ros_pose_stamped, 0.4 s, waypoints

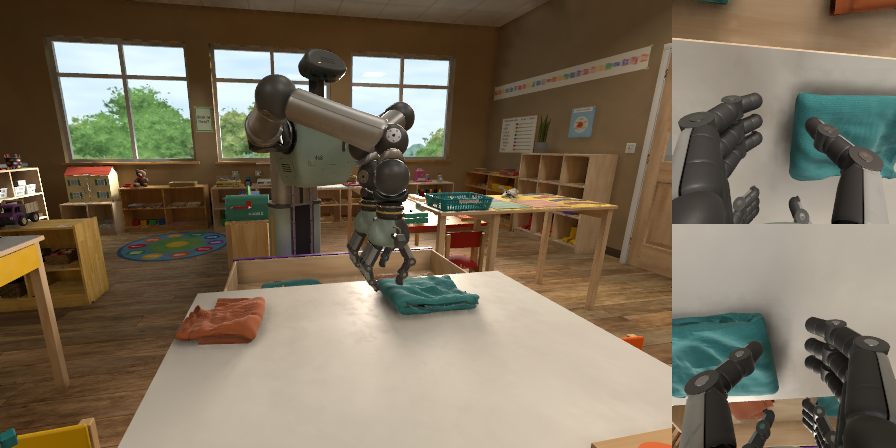R 627 -238 871, -1 0 -100, -50 -87 1, 43, tips 0 -31 145, 23 30 146, 0 29 146, -23 29 146. L 510 -167 862, 0 1 -100, 49 87 1, 44, tips 0 31 145, 23 -30 147, 0 -30 146, -23 -30 146. Base. Camera 1088 -779 1167, -74 63 -23, 65 76 0
right_pose: {position: {x: 0.6274, y: -0.2381, z: 0.8707}, orientation: {x: 0.966, y: -0.258, z: -0.005, w: 0.002}}
right_gripper: {position: 0.0430}
right_thumb: {thumb_x: 0.0000, thumb_y: -0.0313, thumb_z: 0.1448}
right_index: {index_x: 0.0230, index_y: 0.0299, index_z: 0.1463}
right_middle: {middle_x: 0.0000, middle_y: 0.0294, middle_z: 0.1463}
right_ring: {ring_x: -0.0230, ring_y: 0.0294, ring_z: 0.1463}
left_pose: {position: {x: 0.5099, y: -0.1667, z: 0.8622}, orientation: {x: -0.255, y: -0.967, z: -0.006, w: 0.000}}
left_gripper: {position: 0.0440}
left_thumb: {thumb_x: 0.0000, thumb_y: 0.0315, thumb_z: 0.1449}
left_index: {index_x: 0.0230, index_y: -0.0303, index_z: 0.1465}
left_middle: {middle_x: 0.0000, middle_y: -0.0302, middle_z: 0.1463}
left_ring: {ring_x: -0.0230, ring_y: -0.0304, ring_z: 0.1464}
base: {forward: 0.0000, left: 0.0000, turn_left: 0.000}

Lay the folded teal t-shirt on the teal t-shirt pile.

right_pose: {position: {x: 0.6398, y: -0.2173, z: 0.8457}, orientation: {x: 0.965, y: -0.258, z: -0.005, w: -0.037}}
right_gripper: {position: 0.0332}
right_thumb: {thumb_x: 0.0000, thumb_y: -0.0223, thumb_z: 0.1435}
right_index: {index_x: 0.0230, index_y: 0.0254, index_z: 0.1461}
right_middle: {middle_x: 0.0000, middle_y: 0.0250, middle_z: 0.1462}
right_ring: {ring_x: -0.0230, ring_y: 0.0250, ring_z: 0.1462}
left_pose: {position: {x: 0.5236, y: -0.1530, z: 0.8438}, orientation: {x: -0.255, y: -0.966, z: -0.034, w: -0.021}}
left_gripper: {position: 0.0349}
left_thumb: {thumb_x: 0.0000, thumb_y: 0.0241, thumb_z: 0.1438}
left_index: {index_x: 0.0230, index_y: -0.0259, index_z: 0.1465}
left_middle: {middle_x: 0.0000, middle_y: -0.0260, middle_z: 0.1463}
left_ring: {ring_x: -0.0230, ring_y: -0.0262, ring_z: 0.1464}
base: {forward: -0.0001, left: -0.0001, turn_left: -0.001}
